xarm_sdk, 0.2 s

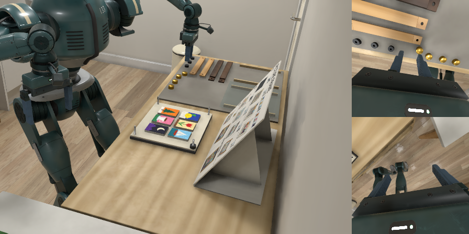R 327 -302 975, 0 -1 -100, 0 -100 1, 110. L 178 508 885, 0 0 -100, 40 -92 0, 36. Base. Camera 1136 -782 1504, -53 68 -51, 76 64 7
right.set_servo_cartesian([326.8, -302.4, 974.7, 179.5, -0.1, 0.0])
right.set_gripper_position(850)
left.set_servo_cartesian([177.7, 508.1, 884.8, 179.9, -0.1, 23.5])
left.set_gripper_position(276)
base.move(0.0, 0.0, 0.0)

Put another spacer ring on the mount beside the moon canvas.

right.set_servo_cartesian([327.0, -302.3, 975.1, 179.5, -0.1, 0.0])
left.set_servo_cartesian([145.8, 545.0, 876.8, 180.2, 0.0, 23.4])
base.move(-0.1, 0.0, 0.0)
